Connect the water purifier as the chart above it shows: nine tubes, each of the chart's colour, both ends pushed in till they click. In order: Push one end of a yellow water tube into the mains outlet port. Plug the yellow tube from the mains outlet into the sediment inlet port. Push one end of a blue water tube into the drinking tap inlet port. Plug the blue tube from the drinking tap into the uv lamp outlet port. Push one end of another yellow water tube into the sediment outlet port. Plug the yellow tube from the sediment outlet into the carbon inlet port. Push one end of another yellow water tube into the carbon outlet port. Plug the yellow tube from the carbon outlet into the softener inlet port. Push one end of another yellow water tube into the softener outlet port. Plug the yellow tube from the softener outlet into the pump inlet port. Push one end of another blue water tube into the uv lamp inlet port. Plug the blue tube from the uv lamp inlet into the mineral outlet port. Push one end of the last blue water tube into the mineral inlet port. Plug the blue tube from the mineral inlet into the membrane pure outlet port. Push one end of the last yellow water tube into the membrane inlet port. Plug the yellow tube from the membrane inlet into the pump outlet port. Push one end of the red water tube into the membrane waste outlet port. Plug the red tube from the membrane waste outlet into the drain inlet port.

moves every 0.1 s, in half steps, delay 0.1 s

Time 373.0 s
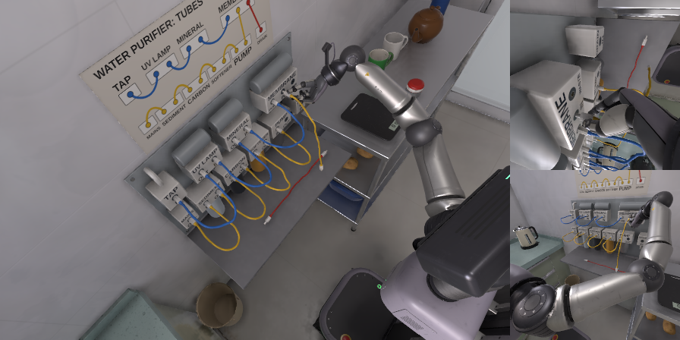C558 R502659411400499493499599489001t512530604i513551606m506537552r492536547e593673372

hold
hold
hold
hold
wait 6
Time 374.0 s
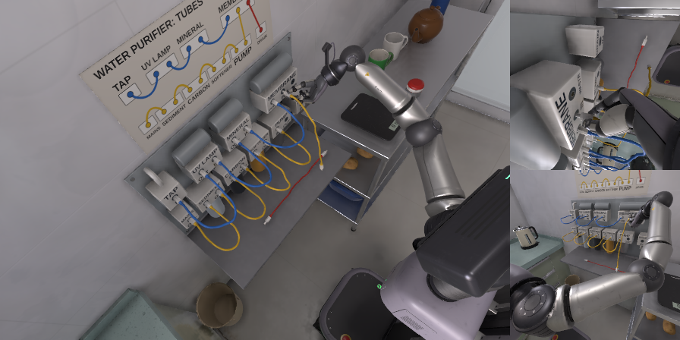C558 R502659411400499493499599489001t512530604i513551606m506537552r492536547e593673372

hold
R492494503
R486494507t504529486i507467483m500500501
R483492510t505534481i508463477
R482494512i508462477
R486494514
